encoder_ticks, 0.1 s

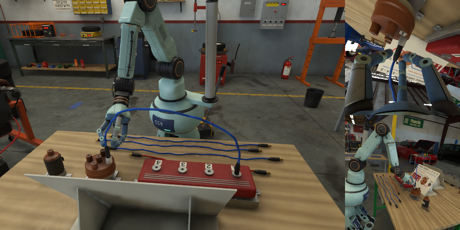R joints 1 19 136 -37 -42 -73, 496 93 146, 73 39 -57, -42 90 7, 20, tips 0 -34 146, 9 5 146, -9 5 146. Torso joints 271. Base. Camera 900 594 555, -76 -48 -44, -53 85 -1
2056,2269,3596,1632,1575,1215,20,0,-34,146,9,5,146,-9,5,146,271,0,0,2048

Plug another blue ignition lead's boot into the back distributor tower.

2072,2227,3622,1592,1636,1167,20,0,-34,146,9,5,146,-9,5,146,271,0,0,2048
